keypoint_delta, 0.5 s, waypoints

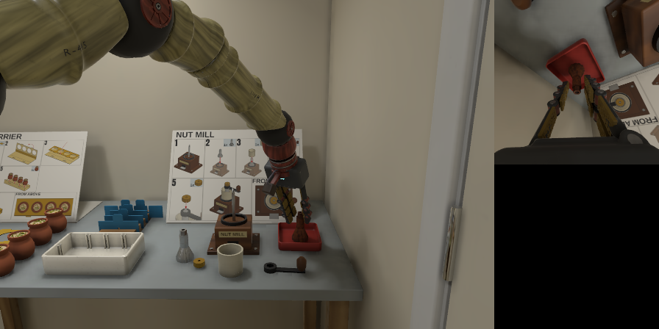R 127 363 887, 25 89 38, -84 0 55, 34. Camera 444, 0 25 97, 100 2 0

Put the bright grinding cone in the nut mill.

R415447454501501501487501501
